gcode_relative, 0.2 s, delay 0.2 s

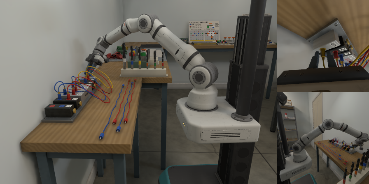R 682 -306 80, 42 50 -76, -77 64 -1, 23. Base. Camera 397 1028 411, -2 -94 -33, -100 3 -2

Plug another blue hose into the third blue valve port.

G91 G1 X-7.1 Y-8.3 Z12.1
